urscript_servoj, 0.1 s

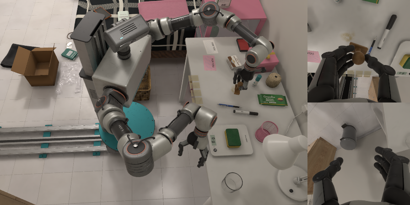R joints 128 43 -120 123 106 -101 76, 498 -328 105, -4 -46 -89, 100 -9 0, 80, tips 0 -50 145, 23 48 146, 0 48 147, -23 48 146. L joints 117 19 -120 60 -58 87 -37, 654 148 129, 0 0 -100, 35 -94 0, 26, tips 0 22 145, 23 -19 146, 0 -21 147, -23 -19 146. Torso joints 454. Base. Camera 435 -750 1215, -15 50 -85, 95 31 2
servoj([2.2397, 0.7426, -2.0863, 2.1479, 1.8445, -1.7676, 1.3202]) # right
rq_move(93) # right
set_thumb([0.000, -0.050, 0.145]) # right
set_index([0.023, 0.048, 0.146]) # right
set_middle([0.000, 0.048, 0.147]) # right
set_ring([-0.023, 0.048, 0.146]) # right
servoj([2.0464, 0.3396, -2.0895, 1.0468, -1.0109, 1.5210, -0.6402]) # left
rq_move(203) # left
set_thumb([0.000, 0.022, 0.145]) # left
set_index([0.023, -0.019, 0.146]) # left
set_middle([0.000, -0.021, 0.147]) # left
set_ring([-0.023, -0.019, 0.146]) # left
set_torso([0.454])
set_base([0.000, 0.000, 0.0000])

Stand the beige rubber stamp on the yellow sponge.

servoj([2.2405, 0.7417, -2.0856, 2.1485, 1.8461, -1.7684, 1.3215]) # right
set_thumb([0.000, -0.051, 0.145]) # right
set_ring([-0.023, 0.049, 0.146]) # right
servoj([2.0482, 0.3419, -2.0894, 1.0512, -1.0119, 1.5192, -0.6384]) # left
rq_move(235) # left
set_thumb([0.000, 0.016, 0.144]) # left
set_index([0.023, -0.017, 0.146]) # left
set_middle([0.000, -0.018, 0.146]) # left
set_ring([-0.023, -0.017, 0.146]) # left
set_base([0.000, -0.001, -0.1070])
